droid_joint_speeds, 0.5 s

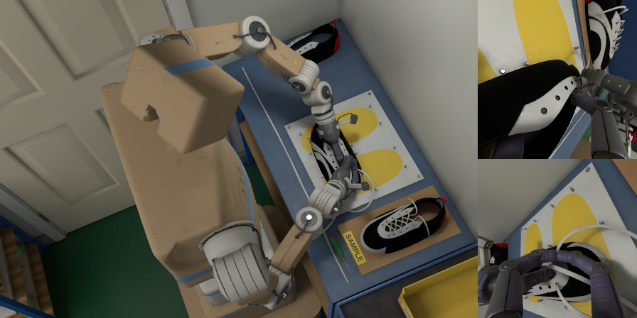R joints 4 -1 -35 84 1 -35 152, 440 -2 58, 66 44 -62, -18 -70 -69, 0, tips 0 -8 130, 0 5 131. L joints 63 16 -116 59 -14 21 -142, 418 40 33, 4 -70 -71, -23 -70 68, 20, tips 0 18 146, 0 -18 146. Torso joints 620. Base. Camera 51 -580 1660, 5 43 -90, 92 -37 -12

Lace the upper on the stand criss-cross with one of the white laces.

[0.00, 0.00, 0.00, 0.00, 0.00, 0.00, 0.00, 1.00, 0.000, 0.000, 0.000, 0.000, 0.000, 0.000, 0.00, 0.00, 0.00, 0.00, 0.00, 0.00, 0.00, 0.97, 0.000, -0.020, 0.000, 0.000, 0.015, 0.000, 0.000, 0.000, 0.000, 0.000]
